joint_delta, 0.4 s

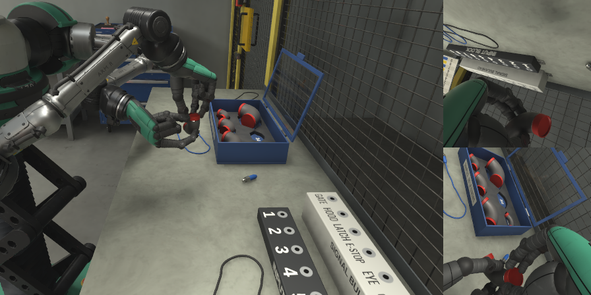R joints 77 29 -49 98 74 -81 -5, 530 -11 218, 9 4 -100, 46 88 7, 17, tips 17 30 124, 25 60 125, 6 64 125, -10 43 56, -22 42 51. L joints 94 21 -98 119 12 -93 -28, 523 -2 184, 89 44 8, -39 67 63, 18, tips 15 -34 123, 25 -67 126, 7 -68 126, -10 -43 56, -22 -42 51. Torso joints 241. Base. Camera 684 -641 462, -12 89 -45, 99 16 5

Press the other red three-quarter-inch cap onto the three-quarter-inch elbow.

R501500500499501497500506t500497500i500504500m500504501r500499500l500500500 L498502498499502501500485t504470486i497516495m499516494r500500500l501500500 B500500500
